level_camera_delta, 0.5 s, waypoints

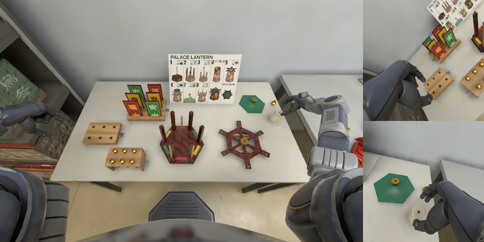R 560 632 481, -30 95 11, 34 0 94, 52, tips 15 13 124, 24 80 125, 6 80 125, -10 40 66, -22 40 60. L -430 416 241, 0 100 0, -26 0 -97, 19, tips 15 -23 124, 16 -71 126, 7 -43 74, -10 -40 66, -22 -39 60. Base. Head 0 57. Camera 750, 0 84 54, 100 0 0

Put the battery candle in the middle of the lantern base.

R499533502500500500499t500500500i500499500m500500500r500500500l500500500 L501500500500501500501t500500500i500500500m500500500r500500500l500500500 E501499
